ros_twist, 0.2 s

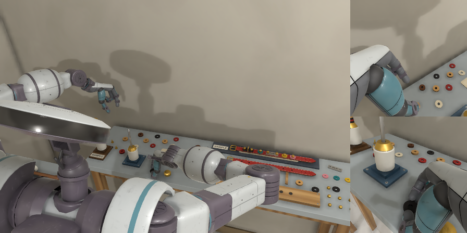R 693 83 820, -14 41 -90, 94 33 1, 14, tips 24 32 133, 26 79 136, 9 54 92. L 846 334 1082, -8 -27 -96, -97 24 1, 29, tips 21 -24 153, 22 -92 155, 9 -54 93. Camera -344 -437 1934, 78 28 -57, 29 -95 -7

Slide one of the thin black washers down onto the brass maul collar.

right_twist: {linear: {x: -0.002, y: 0.001, z: 0.011}, angular: {x: 0.00, y: 0.00, z: 0.00}}
right_gripper: {position: 0.000}
right_thumb: {thumb_x: -0.001, thumb_y: -0.010, thumb_z: 0.001}
right_index: {index_x: -0.002, index_y: 0.004, index_z: -0.003}
right_middle: {middle_x: 0.000, middle_y: 0.000, middle_z: 0.000}
left_twist: {linear: {x: 0.000, y: 0.000, z: 0.000}, angular: {x: 0.00, y: 0.00, z: 0.00}}
left_gripper: {position: 0.028}
left_thumb: {thumb_x: 0.000, thumb_y: 0.000, thumb_z: 0.000}
left_index: {index_x: 0.000, index_y: 0.000, index_z: 0.000}
left_middle: {middle_x: 0.000, middle_y: 0.000, middle_z: 0.000}
